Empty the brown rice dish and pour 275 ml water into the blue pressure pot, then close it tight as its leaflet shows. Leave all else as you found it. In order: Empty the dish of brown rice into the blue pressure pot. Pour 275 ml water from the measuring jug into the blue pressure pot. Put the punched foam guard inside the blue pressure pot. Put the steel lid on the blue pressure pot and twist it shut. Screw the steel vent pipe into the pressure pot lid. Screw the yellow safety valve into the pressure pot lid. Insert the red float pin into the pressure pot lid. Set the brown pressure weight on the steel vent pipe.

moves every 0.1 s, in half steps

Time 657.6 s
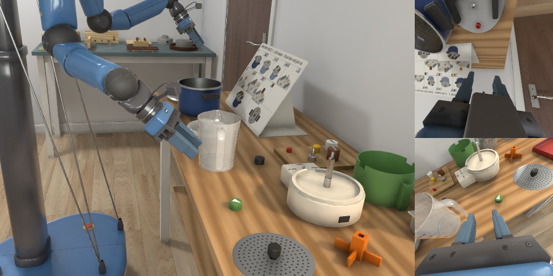C522 R498593457575566496486510401038e403542519 L496564681561579496507500600045e396539641

R470506403502524518500
R470506403501524516503
R470506403501524516500
R468506404500524519500
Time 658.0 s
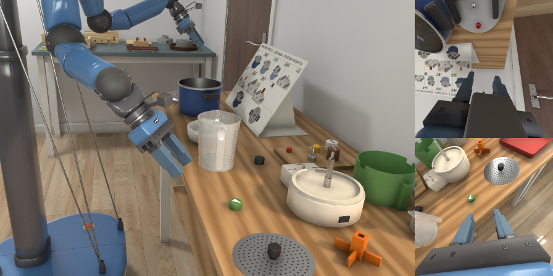C522 R491595435564575484468508406044e408541510 L496564681561579496507500600045e396539641

R467506403500524519500
R468506404502524518505
R468504404502524518500
R470504408499522517500
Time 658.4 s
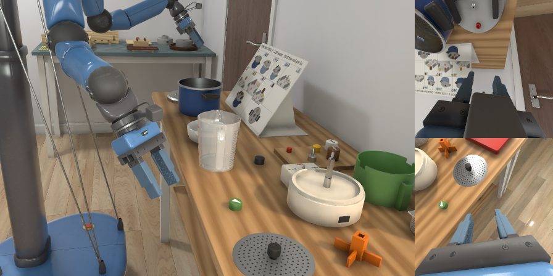C522 R484596414550583475450504413049e414538497 L496564681561579496507500600045e396539641

R475504426500518514500
R481502448501514509500
R490500473500508504500
hold
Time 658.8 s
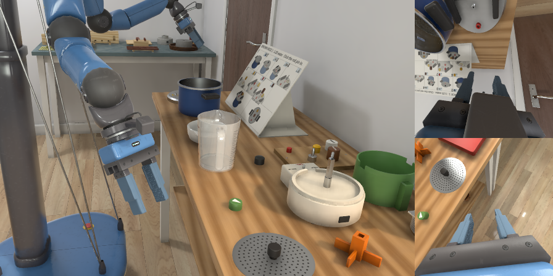C522 R480597402541587471441500419049e418534488 L496564681561579496507500600045e396539641

R500498500
hold
hold
hold
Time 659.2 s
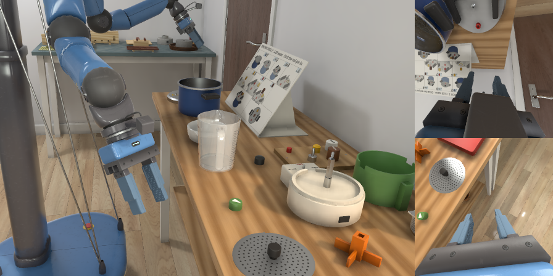C522 R480597402541587471441500419049e418534488 L496564681561579496507500600045e396539641

hold
hold
hold
hold
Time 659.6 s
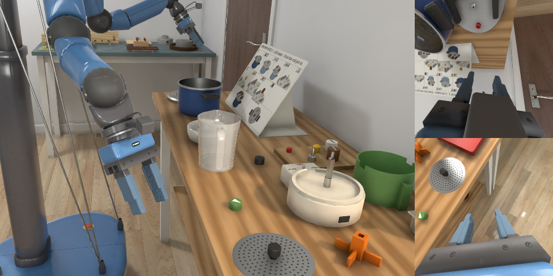C522 R480597402541587471441500419049e418534488 L496564681561579496507500600045e396539641

hold
hold
hold
hold
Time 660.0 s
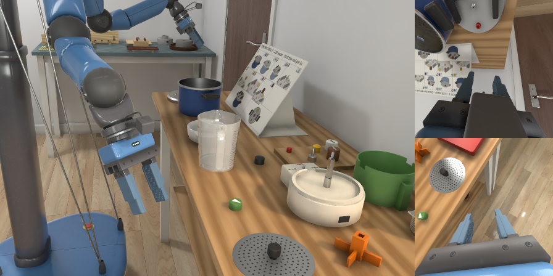C522 R480597402541587471441500419049e418534488 L496564681561579496507500600045e396539641

hold
hold
hold
hold
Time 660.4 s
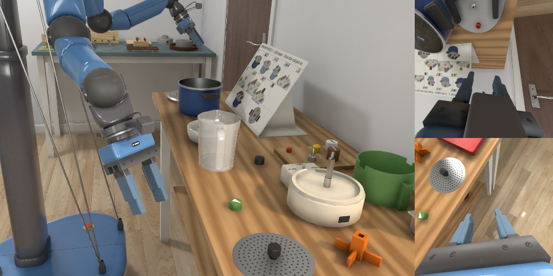C522 R480597402541587471441500419049e418534488 L496564681561579496507500600045e396539641

hold
hold
hold
hold
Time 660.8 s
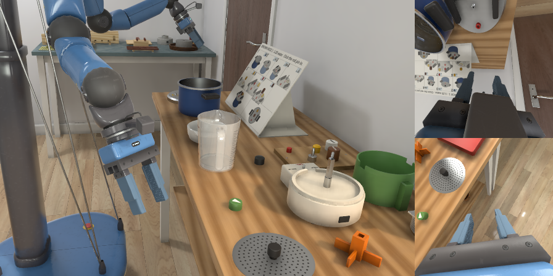C522 R480597402541587471441500419049e418534488 L496564681561579496507500600045e396539641

hold
hold
hold
hold
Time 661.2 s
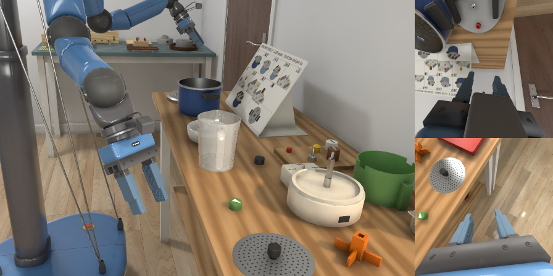C522 R480597402541587471441500419049e418534488 L496564681561579496507500600045e396539641

hold
hold
hold
hold
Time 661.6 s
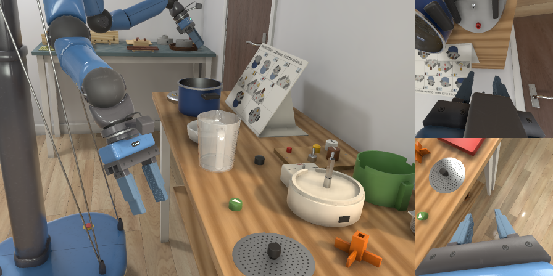C522 R480597402541587471441500419049e418534488 L496564681561579496507500600045e396539641

hold
hold
hold
hold
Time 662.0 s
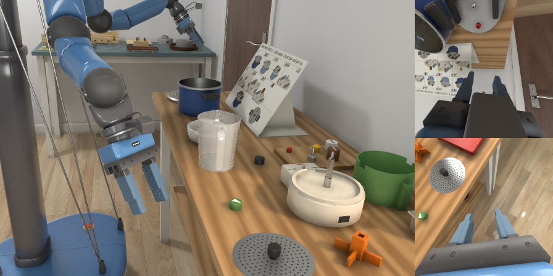C522 R480597402541587471441500419049e418534488 L496564681561579496507500600045e396539641

hold
hold
hold
hold
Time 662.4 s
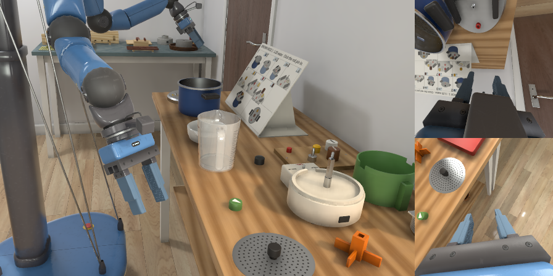C522 R480597402541587471441500419049e418534488 L496564681561579496507500600045e396539641

hold
hold
hold
hold
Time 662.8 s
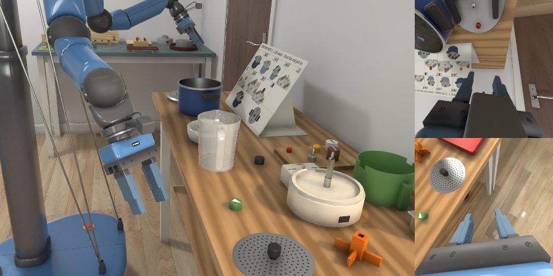C522 R480597402541587471441500419049e418534488 L496564681561579496507500600045e396539641

hold
hold
hold
hold
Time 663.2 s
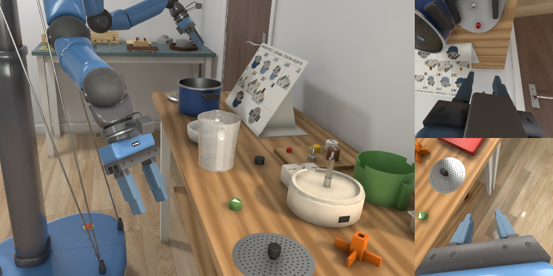C522 R480597402541587471441500419049e418534488 L496564681561579496507500600045e396539641

hold
hold
hold
hold
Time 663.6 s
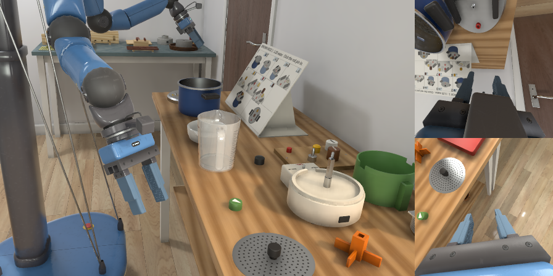C522 R480597402541587471441500419049e418534488 L496564681561579496507500600045e396539641

hold
hold
hold
hold
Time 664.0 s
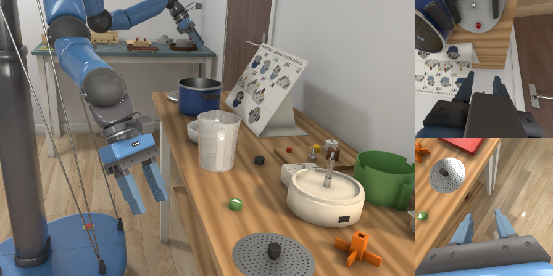C522 R480597402541587471441500419049e418534488 L496564681561579496507500600045e396539641

hold
hold
hold
B500498501
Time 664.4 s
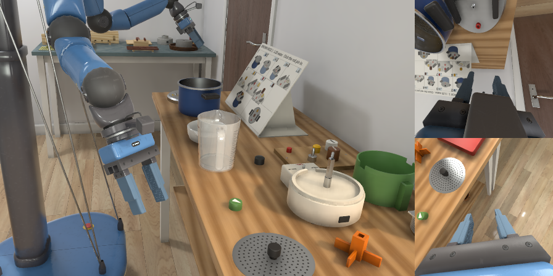C522 R480597402541587471441500419049e418534488 L496564681561579496507500600045e396539641

B502491509
B504478521
B507465533
B509456541
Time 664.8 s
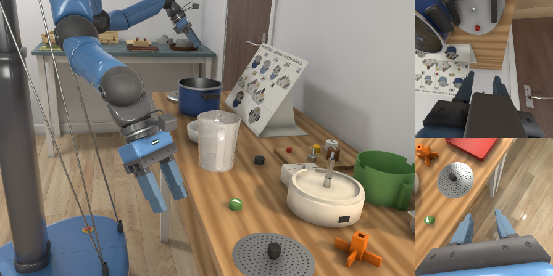C522 R492596402543586473446500416049e426534483 L492564682562579499501500600045e395539635

R505510490501500502500 B510452545
B510451546
B509456542
B508465535
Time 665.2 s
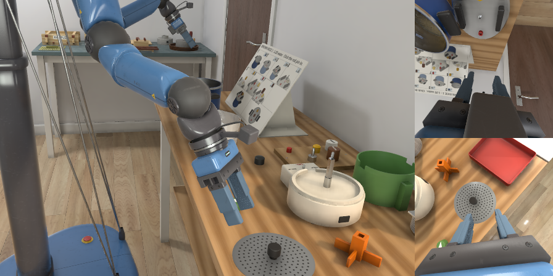C522 R525598399545587479458500409049e447534473 L487564676561579508487499599045e396539618

B505477524
B502490511
hold
hold
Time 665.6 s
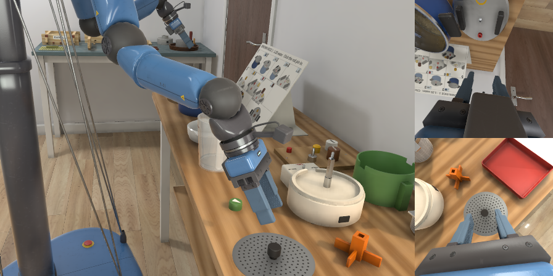C522 R535598401546587481462500407049e454534471 L485564676560579511483499599045e397539614

hold
hold
hold
hold
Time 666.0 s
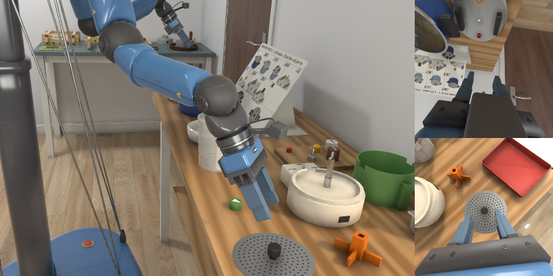C522 R534597402546587481462500407049e454534471 L484564677561579511483500599045e396539614

hold
hold
hold
hold
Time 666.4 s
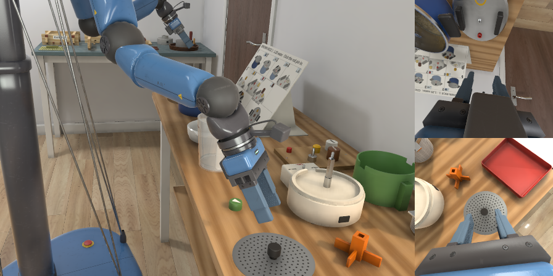C522 R535597401546587481462500407049e454534471 L484564677561579511483500599045e396539614

hold
hold
hold
hold
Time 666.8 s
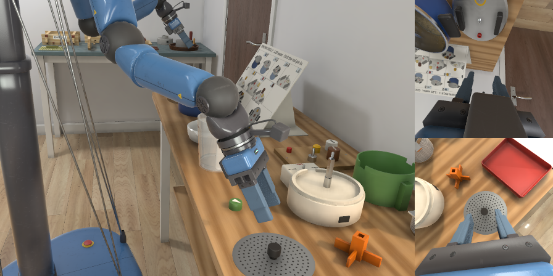C522 R535597401546587481462500407049e454534471 L484564677561579511483500599045e396539614

hold
hold
hold
hold
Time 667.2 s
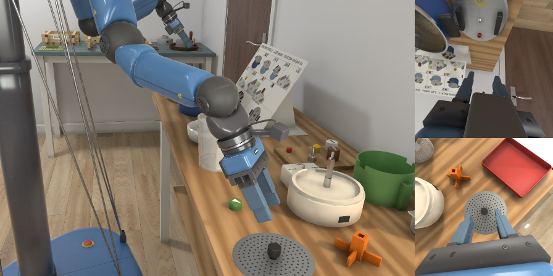C522 R535597401546587481462500407049e454534471 L484564677561579511483500599045e396539614

hold
hold
hold
hold
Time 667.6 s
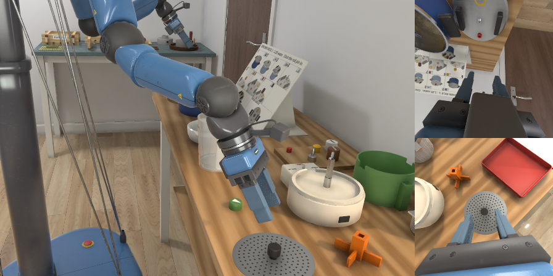C522 R535597401546587481462500407049e454534471 L484564677561579511483500599045e396539614

hold
hold
hold
hold
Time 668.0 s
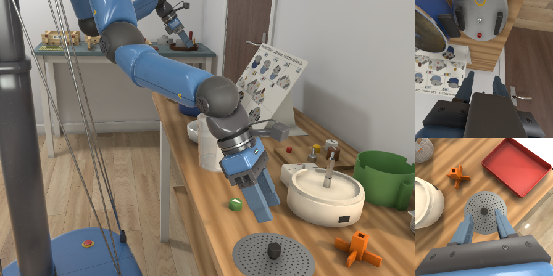C522 R535597401546587481462500407049e454534471 L484564677561579511483500599045e396539614

hold
hold
hold
hold
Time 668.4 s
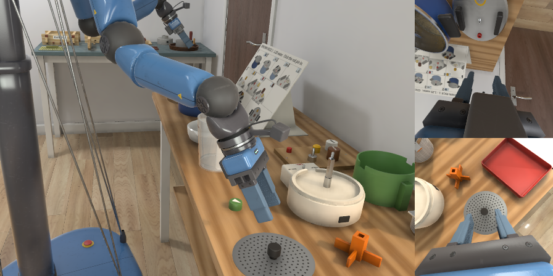C522 R535597401546587481462500407049e454534471 L484564677561579511483500599045e396539614

hold
hold
hold
hold
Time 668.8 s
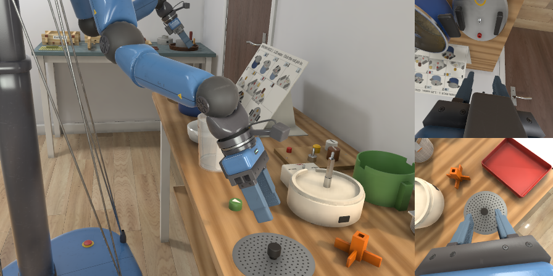C522 R535597401546587481462500407049e454534471 L484564677561579511483500599045e396539614

hold
hold
hold
hold
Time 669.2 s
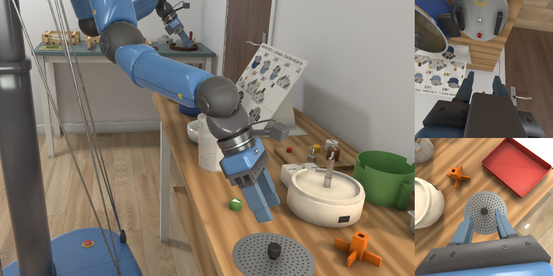C522 R535597401546587481462500407049e454534471 L484564677561579511483500599045e396539614

hold
hold
hold
hold
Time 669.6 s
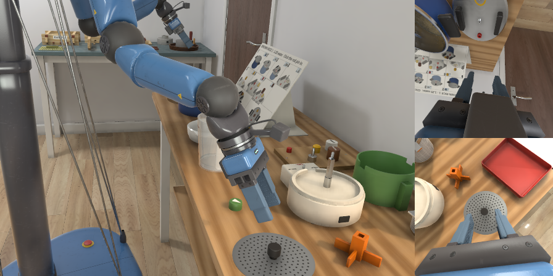C522 R535597401546587481462500407049e454534471 L484564677561579511483500599045e396539614

hold
hold
hold
hold
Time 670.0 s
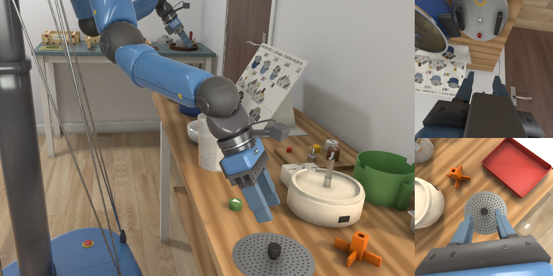C522 R535597401546587481462500407049e454534471 L484564677561579511483500599045e396539614

hold
hold
hold
R500502500
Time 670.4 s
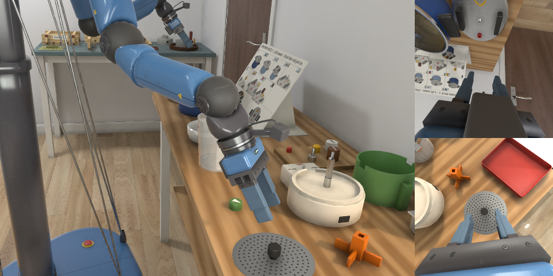C522 R535597401546587481462500407049e454534471 L484564677561579511483500599045e396539614

R506514498
R512528497
R520546494
R525558494500498500500
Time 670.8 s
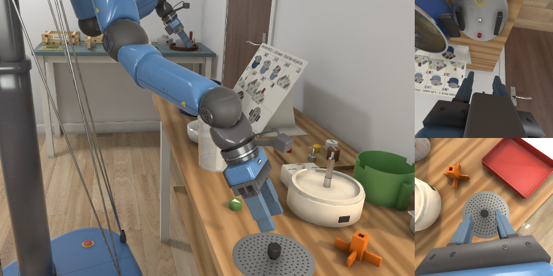C522 R537603401546587481462500407049e457532468 L484564677561579511483500599045e396539614

R521558496
R514552496
R506546498
R500538500
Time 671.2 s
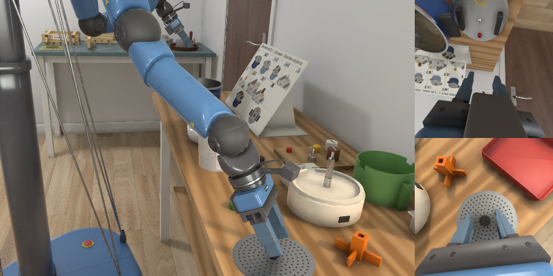C522 R541615400546587481463500407049e465525461 L484564677561579511483500599045e396539614

R498522501
hold
hold
R498500501500500500460
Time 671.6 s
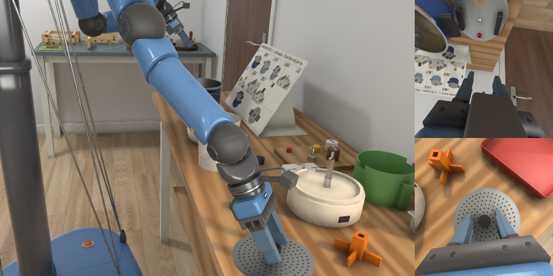C522 R541618400546587481463500407049e467523458 L484564677561579511483500599045e396539614

R500500500500500500460
R499498498500500500460
hold
R498500501500500500461
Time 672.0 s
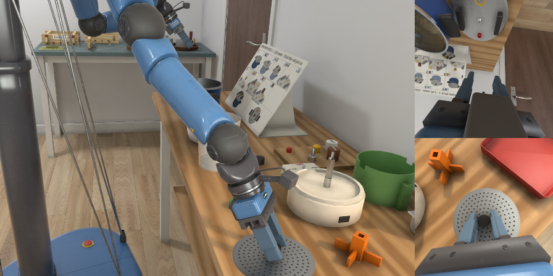C522 R541618400546587481463500407025e467523459 L484564677561579511483500599045e396539614

hold
hold
R500500500
hold
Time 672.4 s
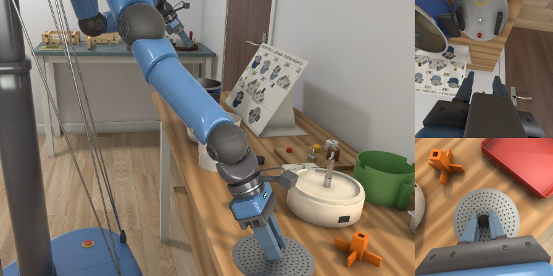C522 R541618400546587481463500407025e467523459 L484564677561579511483500599045e396539614

hold
hold
hold
R500482500
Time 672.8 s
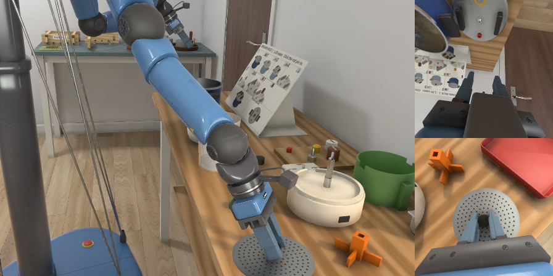C522 R541618400546587481463500407025e467523459 L484564677561579511483500599045e396539614

R499464503
R499444513500496500500
R497428528500490500500
R491428553499482498500
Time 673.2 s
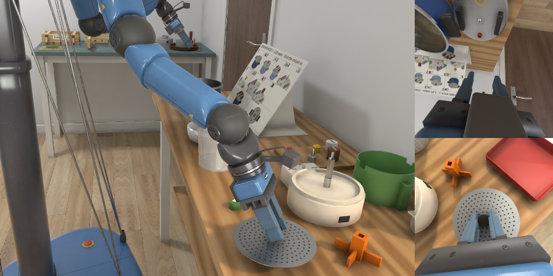C522 R540607403547587483466500406025e460531467 L484564677561579511483500599045e396539614

R489436576499476498500
R487444588500472500500
R486448594502470499500
R487450596502468499500
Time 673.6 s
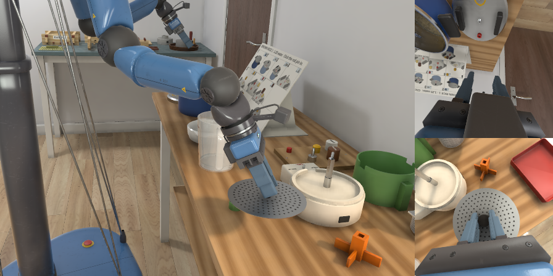C522 R537594421550587492486500401025e449538480 L484564677561579511483500599045e396539614

R487450596500468500500
R487450598500468500500
R485454600502466499500
R486458601502466499500
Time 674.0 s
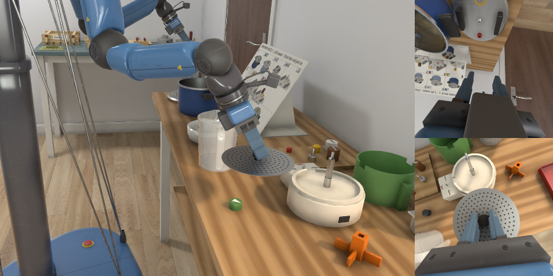C522 R534583443550587504510499400025e442541489 L484564677561579511483500599045e396539614

R485462604500466500500
R484466605500466500500
R484472605503466501500
R485478607503466501500
